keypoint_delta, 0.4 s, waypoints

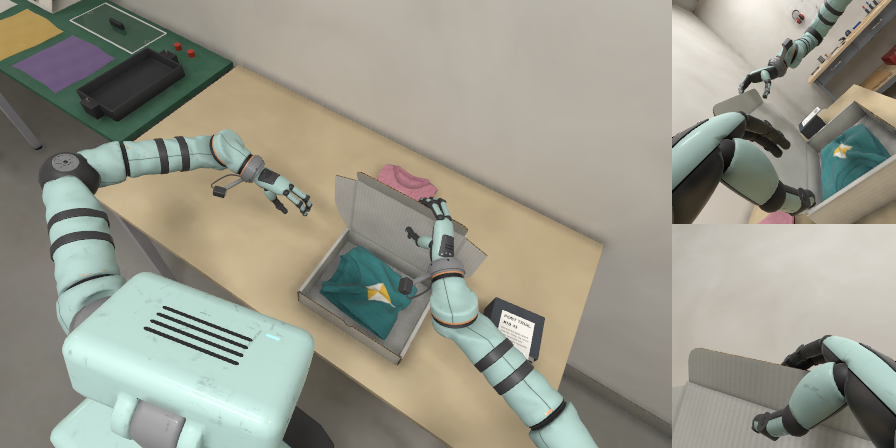R 194 634 438, -37 48 80, 39 -70 60, 50, tips 13 8 105, 17 71 105, 3 71 105. L -57 742 521, 46 87 -20, -79 50 34, 49, tips 12 -8 105, 18 -70 105, 3 -71 105. Base. Camera 1745, 4 84 55, 100 -5 0

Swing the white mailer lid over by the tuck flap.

R505489509497497494491523486t500506500i500493500m500493500 L500500501496502501503497498t500500500i500500500m500499500 B500500500
